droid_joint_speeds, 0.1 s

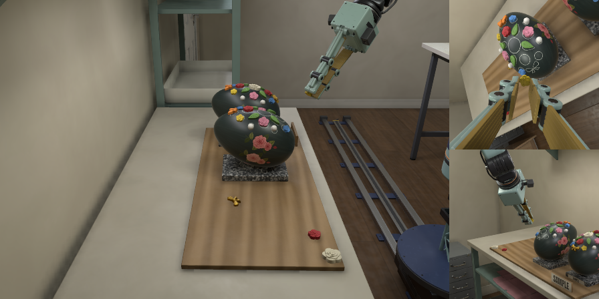R joints -20 23 126 134 14 -68, 751 325 1124, 54 38 -75, -49 -58 -65, 20. Torso joints 149. Base. Camera 966 1412 1446, 3 -90 -43, -100 -3 -1

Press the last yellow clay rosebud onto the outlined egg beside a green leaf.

[0.27, 0.33, 0.20, 0.95, 0.86, -0.98, 0.92, 0.000, 0.000, 0.000, 0.00]
